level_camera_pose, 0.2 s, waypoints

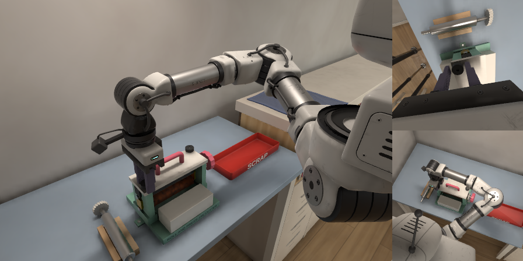R -121 403 444, -1 100 -1, -64 0 77, 34. Base. Camera 555, 0 50 87, 100 0 0
R470601361499600499436500577034 B500500500

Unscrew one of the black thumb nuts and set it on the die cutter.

R470601361499600499482501598034
